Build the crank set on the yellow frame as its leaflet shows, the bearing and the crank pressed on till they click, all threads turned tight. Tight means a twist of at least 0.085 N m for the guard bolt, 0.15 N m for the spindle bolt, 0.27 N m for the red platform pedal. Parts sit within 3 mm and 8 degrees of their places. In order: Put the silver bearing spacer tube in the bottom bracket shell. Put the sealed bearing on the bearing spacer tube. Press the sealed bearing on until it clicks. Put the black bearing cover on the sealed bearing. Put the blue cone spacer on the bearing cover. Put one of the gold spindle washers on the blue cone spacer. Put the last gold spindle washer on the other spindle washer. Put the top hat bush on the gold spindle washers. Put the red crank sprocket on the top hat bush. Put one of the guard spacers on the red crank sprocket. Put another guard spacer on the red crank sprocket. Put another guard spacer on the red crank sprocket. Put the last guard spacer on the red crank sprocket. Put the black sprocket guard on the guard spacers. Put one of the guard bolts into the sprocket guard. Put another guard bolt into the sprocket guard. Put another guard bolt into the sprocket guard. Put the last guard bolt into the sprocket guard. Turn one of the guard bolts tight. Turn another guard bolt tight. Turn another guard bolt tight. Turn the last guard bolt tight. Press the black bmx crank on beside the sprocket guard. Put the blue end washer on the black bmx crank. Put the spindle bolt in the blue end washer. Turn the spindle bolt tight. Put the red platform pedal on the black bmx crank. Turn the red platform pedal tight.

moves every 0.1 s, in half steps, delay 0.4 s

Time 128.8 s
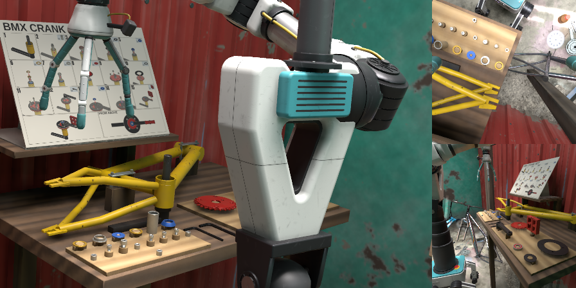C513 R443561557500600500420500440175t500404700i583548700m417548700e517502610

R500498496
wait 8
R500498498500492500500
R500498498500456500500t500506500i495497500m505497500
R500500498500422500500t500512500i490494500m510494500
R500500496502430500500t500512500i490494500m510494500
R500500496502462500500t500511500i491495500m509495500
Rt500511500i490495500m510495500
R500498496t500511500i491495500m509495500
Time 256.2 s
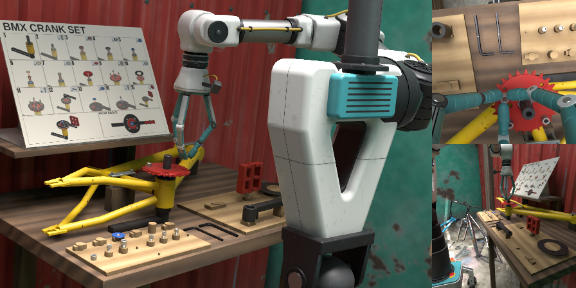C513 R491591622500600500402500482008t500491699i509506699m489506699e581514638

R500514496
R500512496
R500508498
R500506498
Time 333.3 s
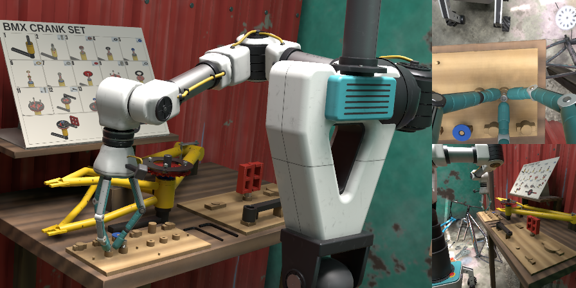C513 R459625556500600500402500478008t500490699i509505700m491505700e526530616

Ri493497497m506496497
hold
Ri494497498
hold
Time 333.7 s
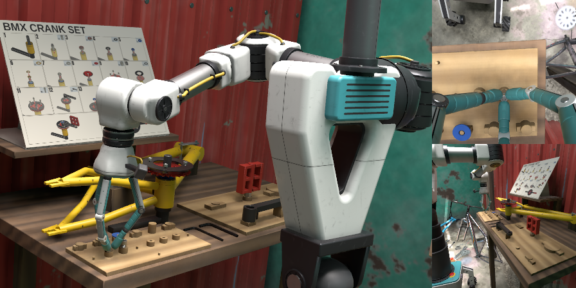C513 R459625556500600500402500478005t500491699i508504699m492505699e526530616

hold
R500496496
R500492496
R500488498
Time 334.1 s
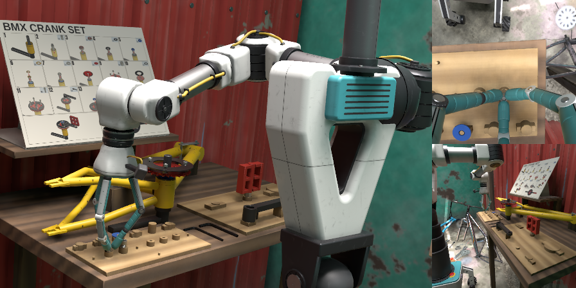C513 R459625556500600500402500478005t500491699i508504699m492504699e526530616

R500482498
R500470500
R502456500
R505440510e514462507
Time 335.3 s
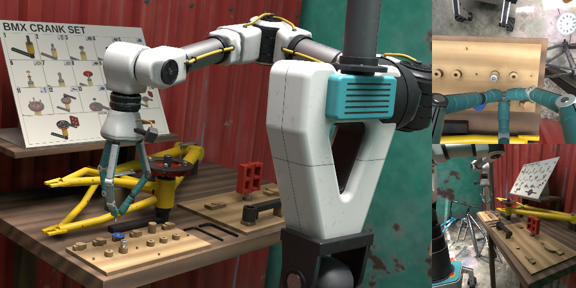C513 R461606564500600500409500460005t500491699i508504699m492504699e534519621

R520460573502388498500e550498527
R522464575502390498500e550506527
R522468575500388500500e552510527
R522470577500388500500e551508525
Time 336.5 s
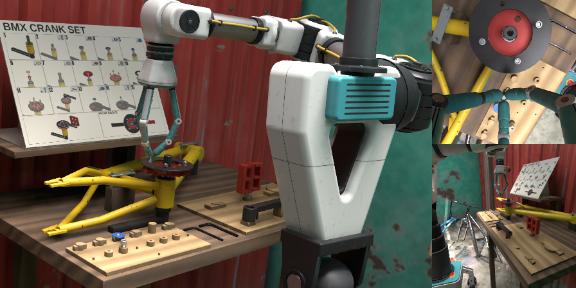C513 R473586603500600499573500432005t500491699i508504699m492504699e559520635

R522514573
R517520555
R510520536500498500500
R505518516
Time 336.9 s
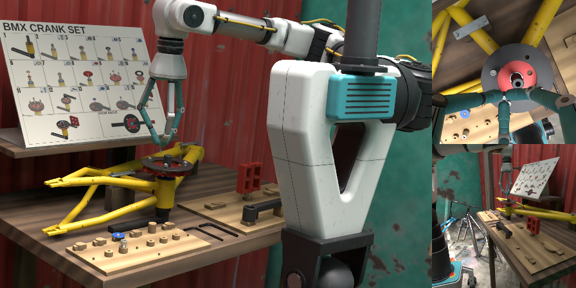C513 R477584619500600500599500487005t500492699i508504699m492505699e566522637

R502512504
R500506498
Ri493497497m506496498
hold
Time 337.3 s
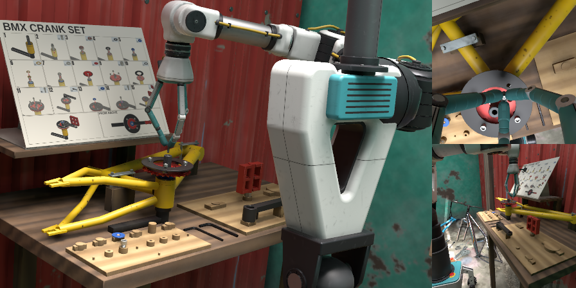C513 R480588630500600500600500497005t500492699i508504699m492505699e571525639

hold
R500500498500492498500
R500500498500486496500
R500500500500480496500
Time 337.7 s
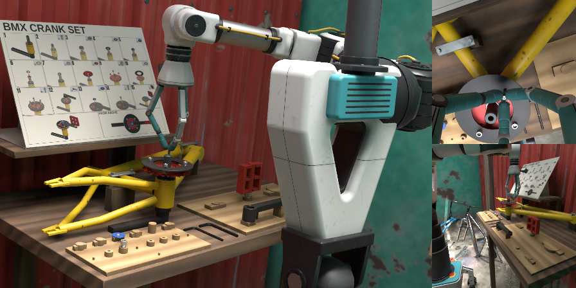C513 R481590631500600500600500498005t500492699i508504699m492505699e572526639

R500500500498478496500
R500500500498478496500
R500502498498480496500
R500500498500486498500
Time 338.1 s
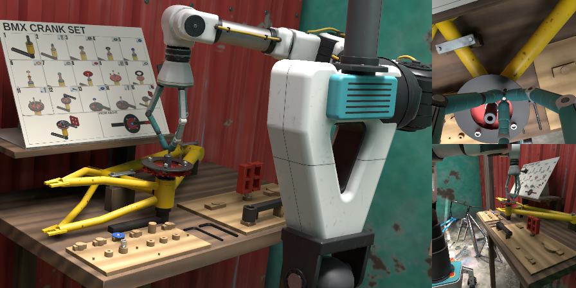C513 R481590631501600500600499502005t500492699i507505699m492505699e571527639

hold
hold
hold
hold
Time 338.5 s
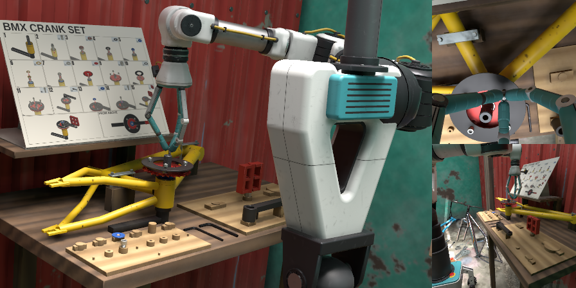C513 R481591631504600499599497516005t500492699i507505699m492505699e569527638

R498500496
R498502496
R498504496
R500506498e500498500
R500506498
R500506498
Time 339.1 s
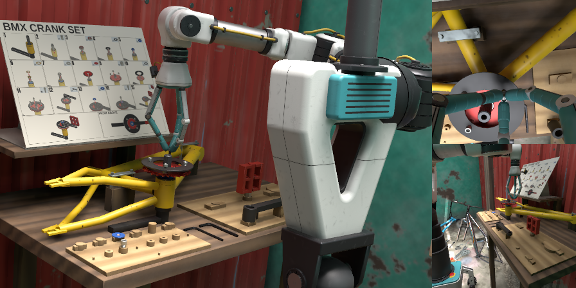C513 R481591632504600499598497518005t500492699i507505699m492505699e569527638

R500510496
R500514496
R500512496
R500508498
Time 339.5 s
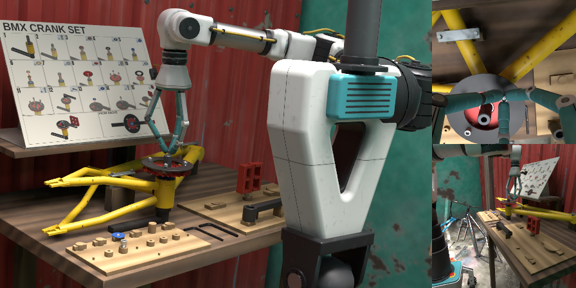C513 R481592632504600499598496518005t500492699i507505699m492505699e569527638

hold
hold
hold
R502498496502544502500
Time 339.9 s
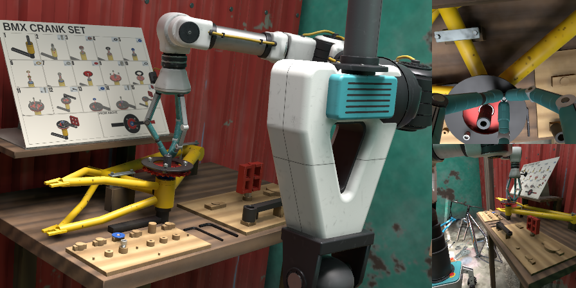C513 R481595631504600499598497518005t500492699i507505699m491505699e569528639

R502498496504588502500
R502498496504618502500e514498503
R502498496504624502500
R502498498502626504500e510490501
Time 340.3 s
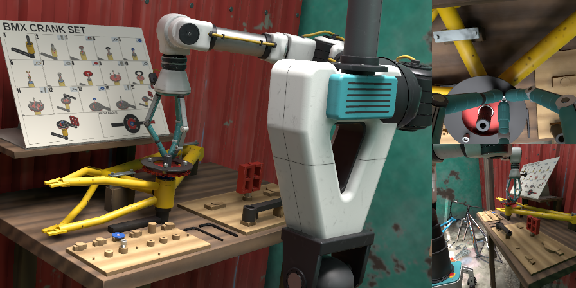C513 R481595632504600499599497517005t500492699i507505699m491505699e570529639

R500498496502626504500
R500498496502626502500
R500500496500626500500t500503499i494498498m507494497
R500498498500626500500e502492500
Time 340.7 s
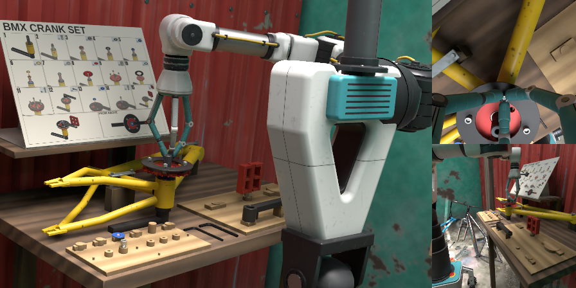C513 R481595632502600500586498449005t500492699i508504699m492505699e572528639

R502498498500626500500
R502498496500626500500t500504499i493499498m505495498
R500498496500626500500e502492500
R500498498500626500500
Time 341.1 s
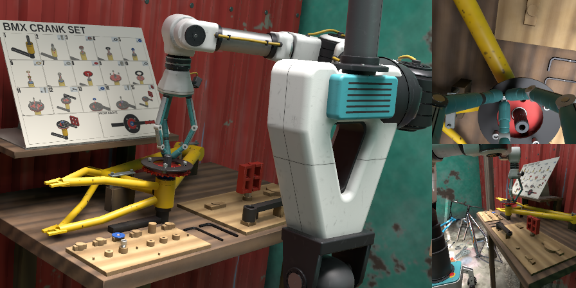C513 R481595631500600500524500403005t500491699i508504699m493505699e572527639

R500498496500626500500
R500498496500626500500e502494500
R500498496500624500500
R498498496500624500500
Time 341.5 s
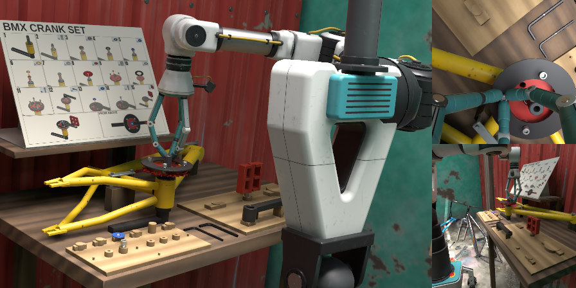C513 R481595631500600500448500415005t500491699i508504699m492504699e573525639

R498498496500626500500e498490498
R500498498498626500500
R500498496498626500500i495498498m507496497
R500498496500626500500e498488498
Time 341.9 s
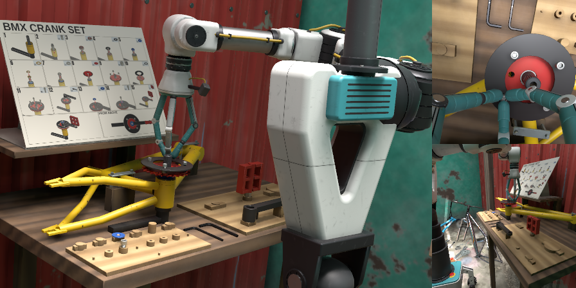C513 R481595631500600500403500477005t500491699i507505699m492504699e573524639

R498498496500626500500
R498498496500626500500
R498498496500626500500
R500498498500626500500e500488498
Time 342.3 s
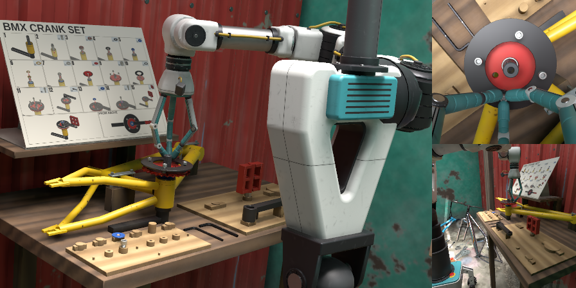C513 R481595631500600500415500553005t500491699i507505699m492505699e573522638

R500498498500626500500
R500498498500626500500t500505498m505495497
R498498498500626500500e500488498
R498498498500626500500
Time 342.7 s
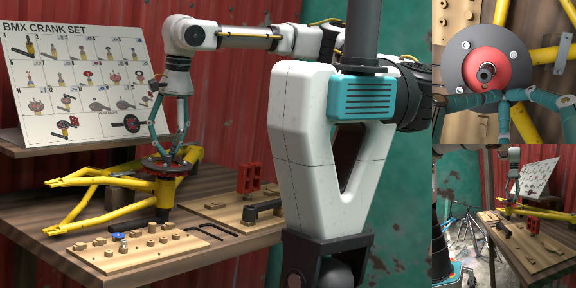C513 R481595631500600500468500595005t500491699i508504699m492505699e573520638

R500496498500618500500
R500496498500582500500
hold
hold
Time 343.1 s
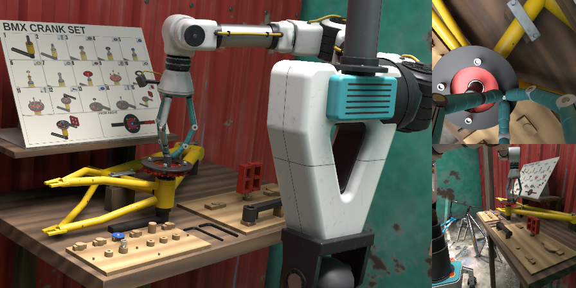C513 R481595631500600500545500589005t500492699i508505699m492505699e572518638

hold
hold
Rt500502499i498498499m503497499
Rt500501500i500500501m501500500
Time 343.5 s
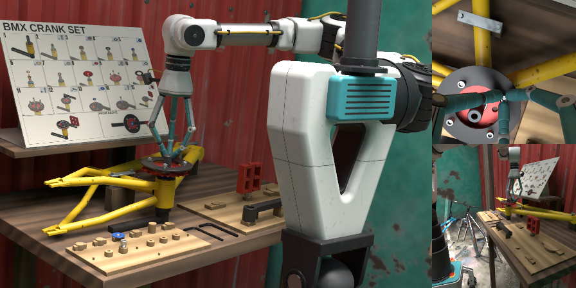C513 R481595631500600500585501552005t500492699i507505699m492505699e573516637

Rt500499500i501501500m499500500
Rt500498500i501501500m498501500
Rt500498500i502501500
R500498496t500498500i502501500m498501500
Rt500497500i502501500
Ri502501500
R500496496m499501500
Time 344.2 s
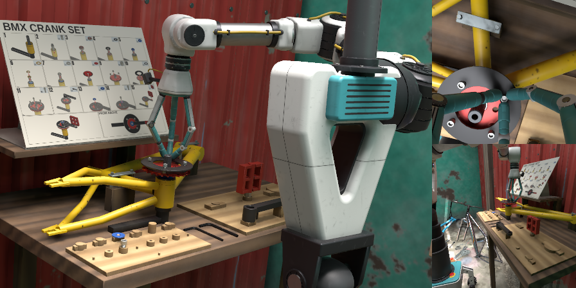C513 R481595631500600500585501552010t500489699i510506699m490506699e573516637

R500492498
R500486498t500499500i501500500
R500478498t500499501
R502468494
R506458492
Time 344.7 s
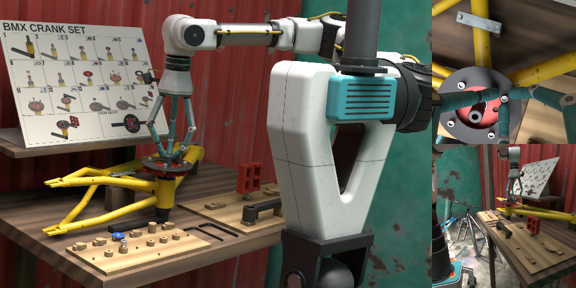C513 R481595631500600500585501552014t500486699i512507699m488507699e573516637

R513458483502488500500
R523466473500464500500e518482499
R532478464500436498500
R536486460500414498500
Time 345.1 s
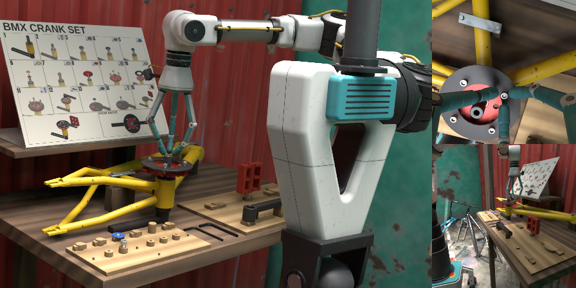C513 R481591631500600500585501552016t500485700i513507699m488507699e573514637

R534490462500400500500
R528492466500394500500
R521492475500400500500e518512505
R513494481500412498500e508508504
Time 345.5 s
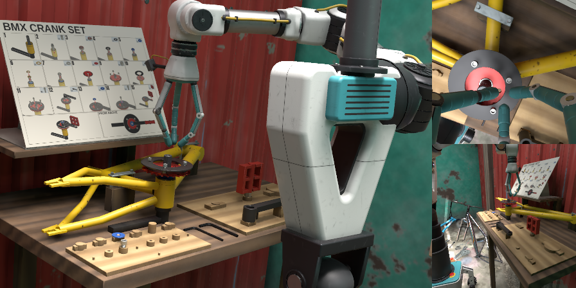C513 R484586628500600500574500568016t500485700i513507699m488507699e576511637

R507496490500436498500e504506502
Re502506502
R502500496500488500500
hold
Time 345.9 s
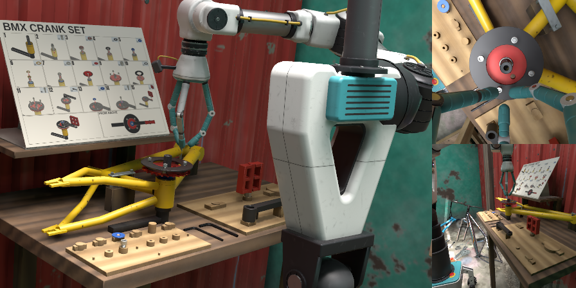C513 R490584622500600500512500599016t500485700i513507699m488507699e581514638

hold
R500498496
Rt500496501i504502501m496502501
Rt500476505i521512506m479512506
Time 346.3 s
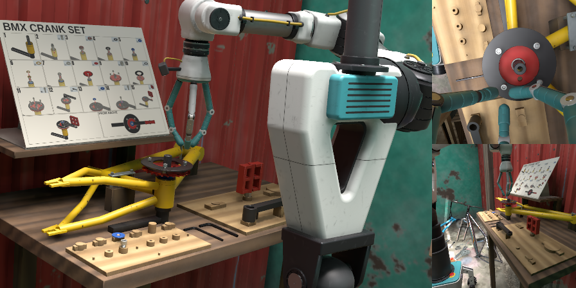C513 R491584621500600500491500600016t500485700i513507699m488507699e581514638

Rt500448505i545526506m455526506
Rt500436499i558534499m442533499
Rt500448494i547527494m453527494
hold
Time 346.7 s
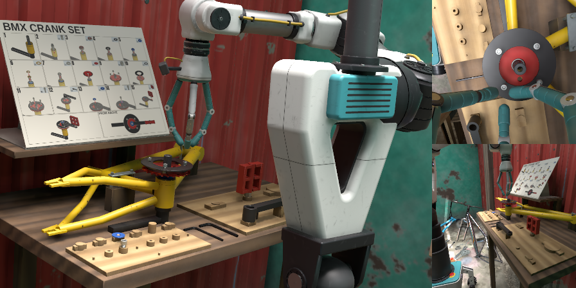C513 R491584621500600500491500600018t500484700i513507700m487508699e581514638

Ri508505497
hold
hold
Rt500507500i494496500m505497500
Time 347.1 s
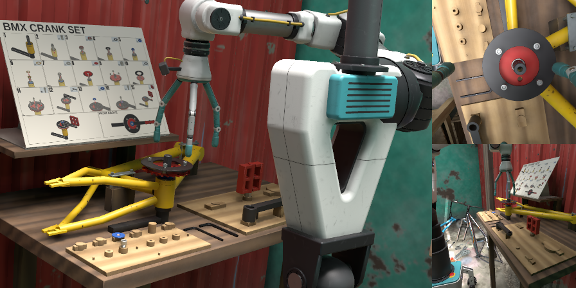C513 R491584621500600500491500600171t500408701i580546701m421546701e581514638

Rt500523505i479488506m520488506
Rt500526506i476486506m523487506
Rt500525504i478488504m521488504
Rt500516500i487492500m513493500
Rt500511499i491495499m509495499
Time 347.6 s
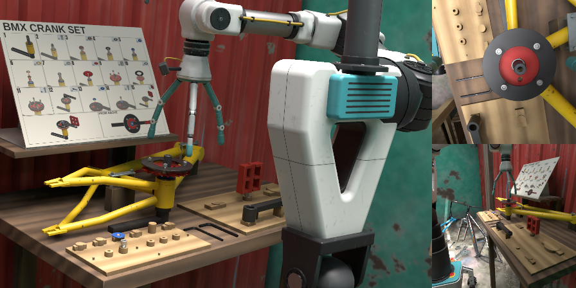C513 R491584621500600500491500600175t500406700i581547700m418547700e581514638

Rt500510498i491495498m509495498
Rt500511498i491495498m509495498
Rt500510497i492495497m509495497
Rt500510496i492495497m509495497
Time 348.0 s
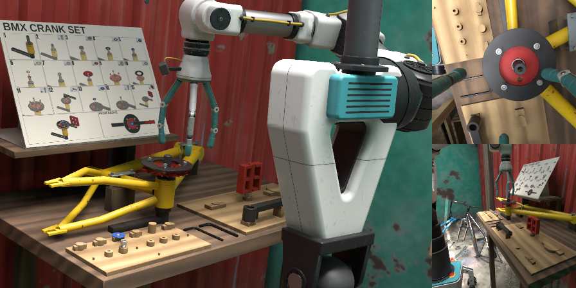C513 R491584621500600500491500600107t500441705i552530705m447531705e581514638

Ri493496497m508495497
hold
hold
R500502498t500504486i497498485m504498485
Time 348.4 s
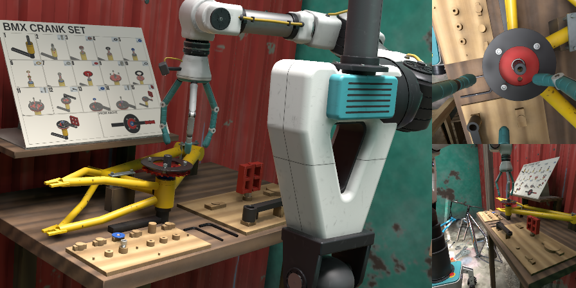C513 R491584621500600500491500600083t500453702i542524703m457525703e581514638

R500504498t500509470i492495470m508495470
R500508496500502500500t500510472i493496472m507496472
R500508496500504500500t500510485i493496485m507496485
R500508496t500511497i492495496m508495496
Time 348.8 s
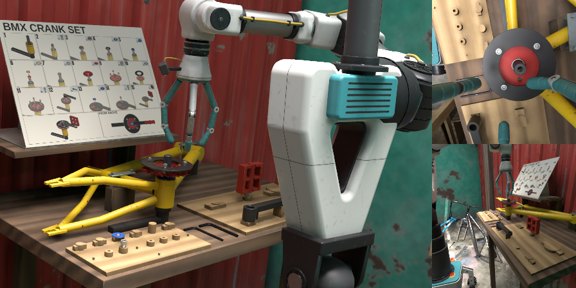C513 R491584621500600500491500600068t500460699i535520700m465520700e581514638

R500508498500504500500t500511500i491495499m509495499
R500508498500504500500t500511500i489494500m510494500
R500508496500504500500t500507496i492496496m508495496
R500508496500504500500t500502500i499500500m501499500
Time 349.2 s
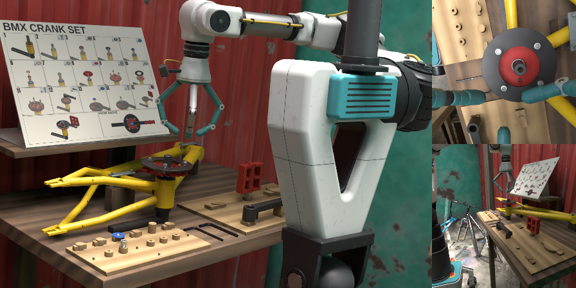C513 R491586621500600500492500600039t500474668i523513668m477513668e581515638

R500508496t500501500i498499500m502499500
R500508498502504500500t500510495i488493494m512494494
R500508498t500501501i499499501m501500501
R500514498
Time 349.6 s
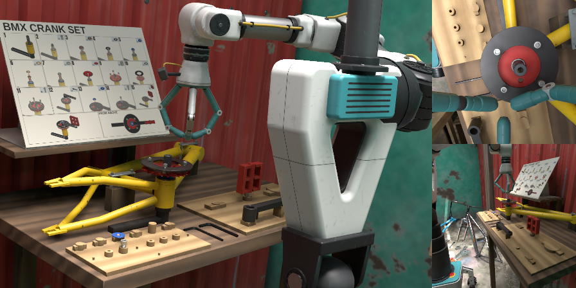C513 R491588621500600500495500600013t500487665i511507665m489506666e581516639

R500520496
R500530496
R500536496
R500534498
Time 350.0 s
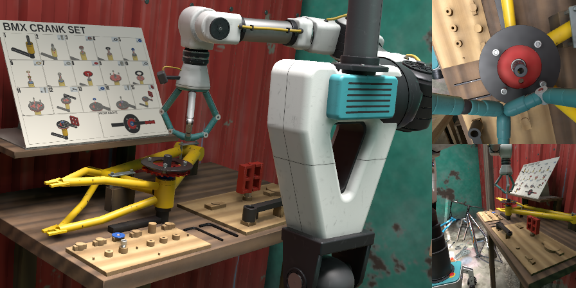C513 R491589621500600500497500600001t500493664i506503664m494503664e581517639

R500524498
R500512498500500500500
R500504496
hold
